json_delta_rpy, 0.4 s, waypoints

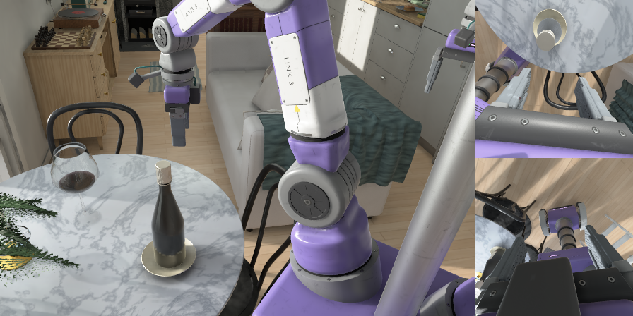R 427 45 526, 0 0 -100, 0 -100 0, 94. L 96 537 402, 1 0 -100, 82 58 0, 70. Camera -471 19 835, 71 45 -55, 56 -83 4

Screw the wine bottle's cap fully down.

{"done": true}
